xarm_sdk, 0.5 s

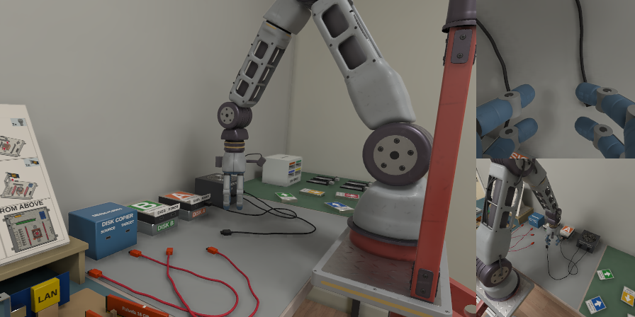R 704 -37 80, -3 -2 -100, -51 86 0, 37, tips 18 -26 147, 18 27 147, -18 26 147, -18 -26 147. Base. Camera 235 745 346, 50 -85 -15, -85 -52 6
arm.set_servo_cartesian([704.4, -37.1, 79.9, 179.9, -2.2, -149.6])
arm.set_gripper_position(248)
arm.move_thumb(18.4, -26.3, 146.6)
arm.move_index(18.4, 26.6, 146.8)
arm.move_middle(-18.4, 26.5, 146.9)
arm.move_ring(-18.4, -26.2, 146.6)
base.move(0.0, 0.0, 0.0)

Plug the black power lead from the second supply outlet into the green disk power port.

arm.set_servo_cartesian([672.4, -10.0, 50.9, 180.2, -0.8, -129.2])
arm.set_gripper_position(247)
arm.move_thumb(18.4, -26.2, 147.0)
arm.move_index(18.4, 26.3, 146.1)
arm.move_middle(-18.4, 27.0, 147.3)
arm.move_ring(-18.4, -26.3, 147.3)
